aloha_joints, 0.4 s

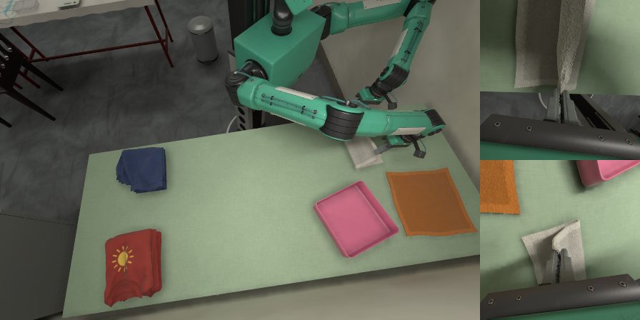R joints 108 -4 -122 64 -58 90 91, 624 21 85, -19 -28 -94, -53 -78 34, 4. L joints 105 47 -108 123 111 -67 34, 435 132 87, -19 -27 -94, -54 -78 33, 4. Torso joints 480. Base. Camera 526 -647 947, -33 25 -91, 71 70 -6
[1.829, 0.821, -1.883, 2.144, 1.929, -1.174, 0.597, 0.03, 1.878, -0.063, -2.133, 1.120, -1.005, 1.562, 1.594, 0.04, 0.480, 0.000, 0.000, 0.000]

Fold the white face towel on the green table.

[1.743, 0.892, -1.896, 2.067, 1.987, -1.141, 0.424, 0.01, 1.762, -0.225, -2.177, 0.828, -1.012, 1.697, 1.495, 0.01, 0.480, 0.000, 0.000, 0.000]
